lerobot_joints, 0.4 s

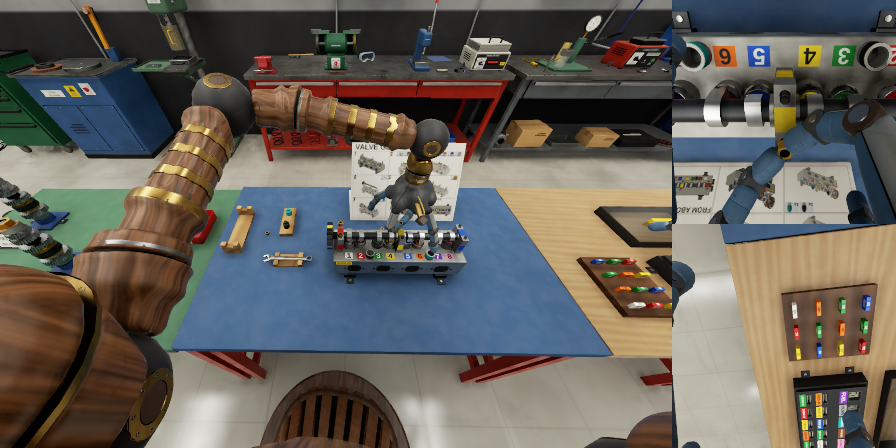R joints 93 107 -95 83 107 -88 31, 500 -796 257, 0 0 -100, 74 -67 0, 195, tips 0 -110 179, 145 0 158, 0 110 179, -146 0 158. L joints 13 103 -99 100 101 -80 49, 597 -104 163, 1 0 -100, -81 59 0, 8, tips 0 14 161, 116 0 177, -1 -14 162, -116 0 177. Torso joints 263. Base. Head 10 48. Camera 113 10 685, 65 12 -75, 18 -98 0
{"right_j1.pos": 93.1, "right_j2.pos": 106.9, "right_j3.pos": -94.6, "right_j4.pos": 82.7, "right_j5.pos": 107.3, "right_j6.pos": -87.6, "right_j7.pos": 30.6, "right_grip.pos": 100, "right_thumb_x.pos": 0.0, "right_thumb_y.pos": -109.7, "right_thumb_z.pos": 178.7, "right_index_x.pos": 145.3, "right_index_y.pos": 0.0, "right_index_z.pos": 157.8, "right_middle_x.pos": 0.1, "right_middle_y.pos": 109.5, "right_middle_z.pos": 178.8, "right_ring_x.pos": -145.5, "right_ring_y.pos": 0.0, "right_ring_z.pos": 157.9, "left_j1.pos": 13.2, "left_j2.pos": 103.0, "left_j3.pos": -98.5, "left_j4.pos": 100.3, "left_j5.pos": 100.9, "left_j6.pos": -79.5, "left_j7.pos": 49.3, "left_grip.pos": 4, "left_thumb_x.pos": 0.0, "left_thumb_y.pos": 13.7, "left_thumb_z.pos": 161.5, "left_index_x.pos": 116.0, "left_index_y.pos": 0.0, "left_index_z.pos": 177.1, "left_middle_x.pos": -0.7, "left_middle_y.pos": -14.1, "left_middle_z.pos": 161.7, "left_ring_x.pos": -115.7, "left_ring_y.pos": 0.2, "left_ring_z.pos": 176.5, "t1.pos": 262.8, "forward.pos": 0.0, "left.pos": 0.0, "turn_left.pos": 0.0, "pan.pos": 10.1, "tilt.pos": 48.2}

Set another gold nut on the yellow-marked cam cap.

{"right_j1.pos": 93.1, "right_j2.pos": 107.0, "right_j3.pos": -94.5, "right_j4.pos": 82.7, "right_j5.pos": 107.3, "right_j6.pos": -87.6, "right_j7.pos": 30.6, "right_grip.pos": 100, "right_thumb_x.pos": 0.0, "right_thumb_y.pos": -109.8, "right_thumb_z.pos": 178.6, "right_index_x.pos": 145.1, "right_index_y.pos": 0.0, "right_index_z.pos": 158.0, "right_middle_x.pos": 0.1, "right_middle_y.pos": 108.8, "right_middle_z.pos": 178.9, "right_ring_x.pos": -145.6, "right_ring_y.pos": 0.0, "right_ring_z.pos": 157.8, "left_j1.pos": 13.2, "left_j2.pos": 104.2, "left_j3.pos": -98.4, "left_j4.pos": 100.2, "left_j5.pos": 102.2, "left_j6.pos": -79.5, "left_j7.pos": 49.0, "left_grip.pos": 6, "left_thumb_x.pos": 0.0, "left_thumb_y.pos": 16.6, "left_thumb_z.pos": 161.8, "left_index_x.pos": 115.9, "left_index_y.pos": 0.0, "left_index_z.pos": 177.2, "left_middle_x.pos": -0.6, "left_middle_y.pos": -16.8, "left_middle_z.pos": 162.0, "left_ring_x.pos": -115.4, "left_ring_y.pos": 0.2, "left_ring_z.pos": 176.7, "t1.pos": 262.0, "forward.pos": 0.0, "left.pos": 0.0, "turn_left.pos": 0.0, "pan.pos": 10.1, "tilt.pos": 48.2}
